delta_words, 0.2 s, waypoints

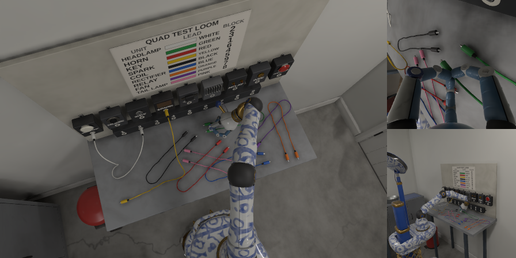R 90 1184 392, -62 77 -16, 74 64 21, 2, tips 0 -8 129, 9 3 132, -8 2 132. Base. Camera 1225, 0 95 32, 100 0 0

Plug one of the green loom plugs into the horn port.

R up 9 tipaway 0 open 7t500513492i477489478m522490478 B500500500
